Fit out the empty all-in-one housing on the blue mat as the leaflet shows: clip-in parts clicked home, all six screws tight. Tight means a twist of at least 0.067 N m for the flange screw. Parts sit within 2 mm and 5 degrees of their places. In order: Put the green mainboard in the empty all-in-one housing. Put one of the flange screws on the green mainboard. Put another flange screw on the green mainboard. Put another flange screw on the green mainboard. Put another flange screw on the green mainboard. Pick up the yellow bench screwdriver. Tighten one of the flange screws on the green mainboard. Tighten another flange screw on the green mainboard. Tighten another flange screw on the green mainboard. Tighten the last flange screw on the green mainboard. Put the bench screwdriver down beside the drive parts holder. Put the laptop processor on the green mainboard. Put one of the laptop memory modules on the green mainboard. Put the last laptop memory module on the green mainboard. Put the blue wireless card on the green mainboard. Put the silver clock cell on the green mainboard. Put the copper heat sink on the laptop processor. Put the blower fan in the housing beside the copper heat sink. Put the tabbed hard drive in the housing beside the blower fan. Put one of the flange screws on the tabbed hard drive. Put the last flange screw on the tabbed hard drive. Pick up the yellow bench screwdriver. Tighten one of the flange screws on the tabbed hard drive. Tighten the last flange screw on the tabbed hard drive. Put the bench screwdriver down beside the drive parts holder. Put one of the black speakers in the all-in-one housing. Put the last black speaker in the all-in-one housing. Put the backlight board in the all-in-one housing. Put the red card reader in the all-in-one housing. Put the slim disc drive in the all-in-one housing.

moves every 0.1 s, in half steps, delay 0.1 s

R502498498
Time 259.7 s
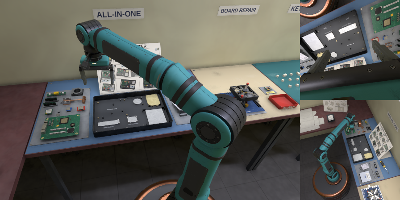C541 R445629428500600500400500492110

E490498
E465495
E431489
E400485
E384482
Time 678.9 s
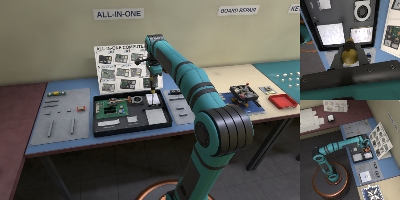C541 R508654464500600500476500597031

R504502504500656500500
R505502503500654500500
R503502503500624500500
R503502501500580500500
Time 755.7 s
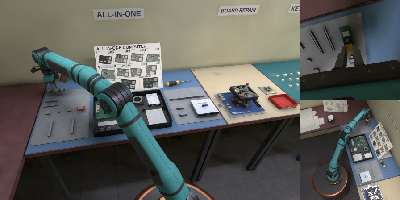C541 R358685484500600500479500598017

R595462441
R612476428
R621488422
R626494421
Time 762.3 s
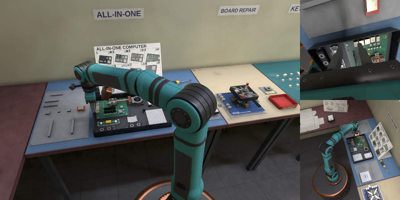C541 R426680441500600500479500598040

R397514558
R418526546
R444534531
R469534518
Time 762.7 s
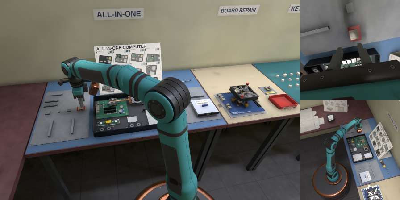C541 R409682451500600500479500598040

R486526507
hold
hold
hold
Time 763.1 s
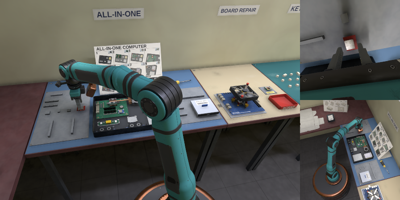C541 R405687453500600500479500598040

hold
R502504498
R503512497
R503518497
R503522497
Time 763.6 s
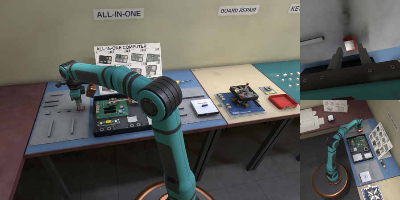C541 R404688453500600500479500598040

R502520498
R502518498
R502514498
R502510498
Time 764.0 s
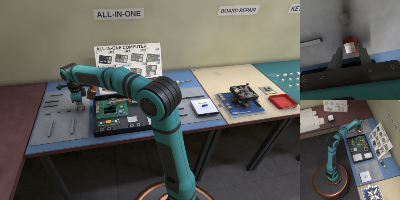C541 R405691453500600500479500598040

hold
hold
hold
R500498498500500500460
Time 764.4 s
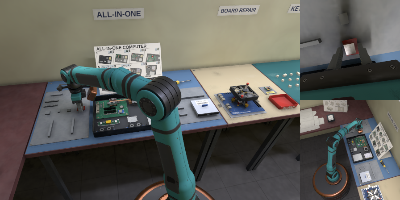C541 R405693453500600500479500598040

hold
hold
hold
hold
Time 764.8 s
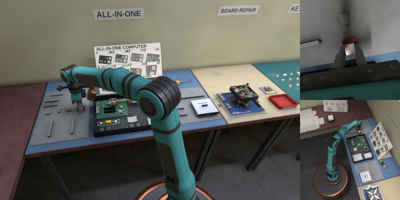C541 R404693453500600500479500598025

hold
R502480498
R504462499
R509438498
R520426494
R548430488
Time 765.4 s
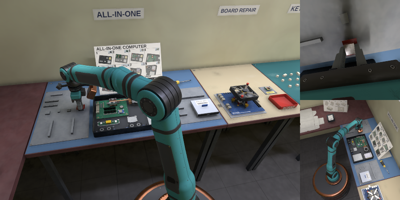C541 R405689453500600500479500598025

R582444479
R615464470
R635478464
R645490462
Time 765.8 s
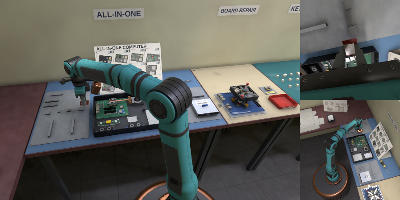C541 R415680451500600500479500598025

R649496463
R649498463
R652498461
R652496461
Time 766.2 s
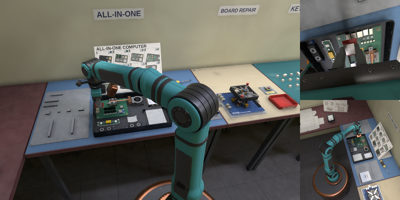C541 R438679445499600500479500598025

R652498461
R647500462
R643504464
R626516468
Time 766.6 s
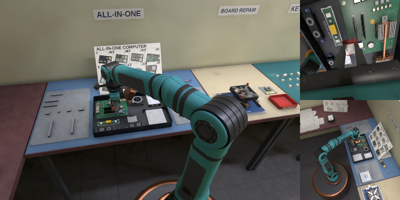C541 R461679439499600500479500598025

R606528472
R572546481
R539556488
R515554495
